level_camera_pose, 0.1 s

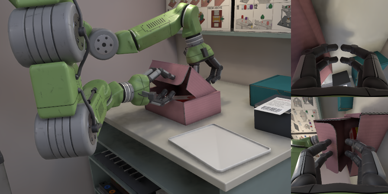R 39 275 1000, 79 13 59, -11 99 -7, 34, tips 19 -27 146, 18 22 146, -18 22 146, -18 -27 146. L 189 320 1115, 23 97 -6, 90 -19 40, 5, tips 18 10 130, 18 -11 131, -18 -11 132, -18 9 131. Base. Camera 1273, -3 29 96, 99 12 0
R510569500579513559489599493034t500500500i500500500m500500500r500500500 L547580529523597494590481540005t500500500i500500500m500500500r500500500 B500500500

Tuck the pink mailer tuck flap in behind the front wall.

R510568500576529558475596485016t500510499i500491497m500490497r500514497 L547581528525597494590479539004i500501500m500496501
